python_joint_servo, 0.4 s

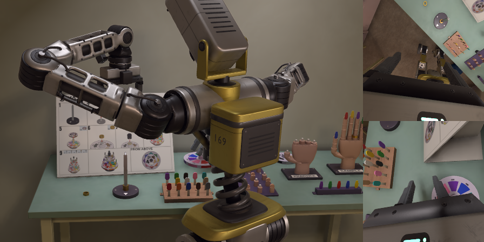R joints 93 64 -123 97 -55 39 -67, 445 -246 88, 14 55 -82, 97 -26 0, 46. L joints 125 52 -91 126 123 -98 77, 295 171 365, 0 0 -100, 0 -100 0, 110. Torso joints 434. Base. Camera -931 851 774, 76 -57 -31, -59 -81 3
right.servo_j([1.626, 1.111, -2.149, 1.692, -0.958, 0.676, -1.169])
right.gripper.move(0.046)
left.servo_j([2.175, 0.902, -1.582, 2.203, 2.151, -1.715, 1.342])
left.gripper.move(0.110)
torso.move(0.434)
base.move(0.000, 0.000, 0.000)

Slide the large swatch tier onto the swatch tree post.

right.servo_j([1.590, 1.123, -2.131, 1.474, -0.939, 0.692, -1.102])
